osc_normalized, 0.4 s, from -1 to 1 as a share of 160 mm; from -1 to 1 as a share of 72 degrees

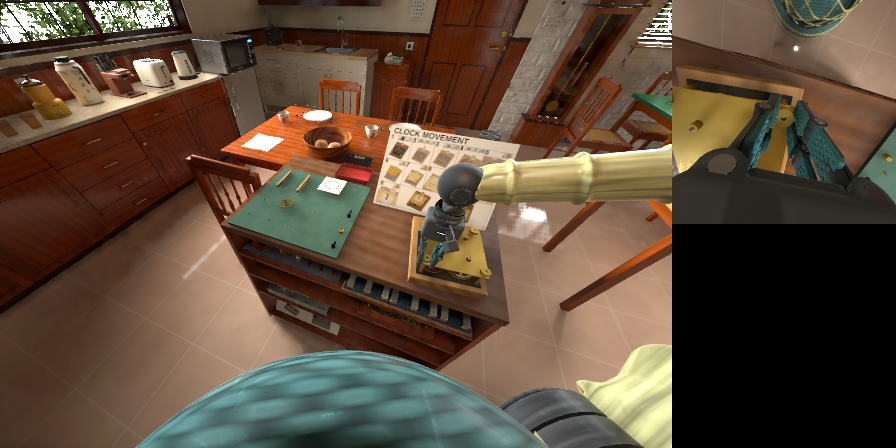R 465 -300 109, -1 0 -100, 50 87 -1, 20. Base. Camera 130 -10 605, 70 -8 -71, -11 -99 0

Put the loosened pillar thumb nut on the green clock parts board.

[0.000, -0.003, 0.001, 0.008, -0.001, 0.624, 0.79, 0.000, 0.000, 0.000]
